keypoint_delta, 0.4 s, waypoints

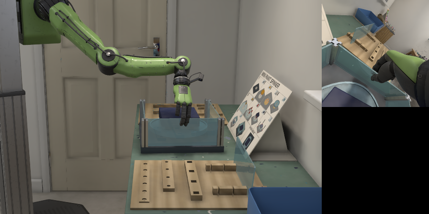R 92 503 1619, -9 100 -2, 8 -1 -100, 1, tips 15 39 125, 23 55 125, 7 55 126, -10 43 56. Base. Camera 627, 0 27 96, 100 -1 0

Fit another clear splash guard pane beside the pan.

R500500500499501513501500487t500492500i500507500m500507500r500499501 B500500500
